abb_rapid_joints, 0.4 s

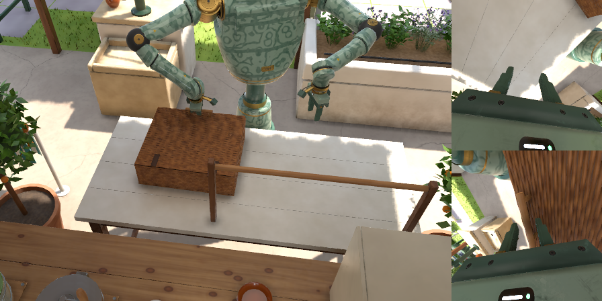R joints 52 78 -105 124 -124 70 141, 135 -320 194, -38 17 -91, 83 -37 -42, 36. L joints 84 25 -97 93 113 -96 8, 446 93 335, 0 -1 -100, -100 -1 0, 54. Torso joints 600. Base. Camera 1574 -593 1474, -66 18 -73, 27 96 0
T_ROB_R: MoveAbsJ [51.7,78.0,-105.2,124.3,-123.7,69.9,140.9], vmax, fine, tool0;
T_ROB_R: g_MoveTo 35.8;
T_ROB_L: MoveAbsJ [83.6,25.3,-96.7,92.8,112.7,-96.1,7.8], vmax, fine, tool0;
T_ROB_L: g_MoveTo 53.7;
Set_torso [599.8];
Set_base [0.0,0.0,0.0];

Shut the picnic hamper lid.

T_ROB_R: MoveAbsJ [57.1,84.2,-100.9,130.7,-123.6,77.9,137.9], vmax, fine, tool0;
Set_base [-0.1,-0.1,0.0];
